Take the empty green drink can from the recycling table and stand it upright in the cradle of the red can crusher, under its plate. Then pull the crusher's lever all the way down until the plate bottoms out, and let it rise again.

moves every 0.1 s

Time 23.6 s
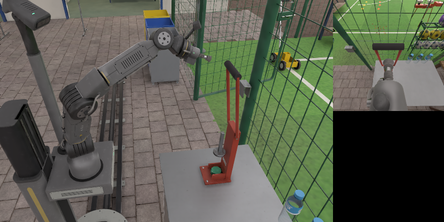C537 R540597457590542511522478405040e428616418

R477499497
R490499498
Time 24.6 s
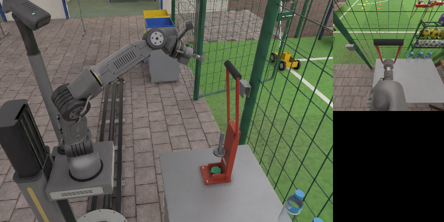C537 R536596457590542512523479405040e422615416

done
